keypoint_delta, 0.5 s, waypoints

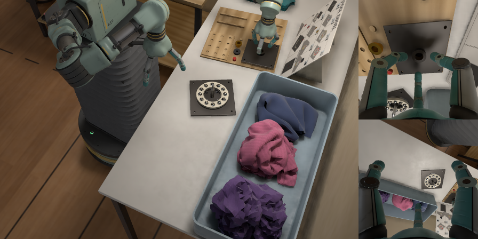R -90 993 873, 0 100 0, 54 0 84, 142, tips 0 -82 147, 71 41 147, -71 41 147. L 347 1260 1224, 0 100 0, 99 0 13, 54, tips 0 37 147, 30 -17 147, -29 -17 146. Base. Camera 2110, -2 83 55, 100 2 0

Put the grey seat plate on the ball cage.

R500500500500500500500500500 L503514502496500499505501501t500496500i499500500m501500500 B500500500
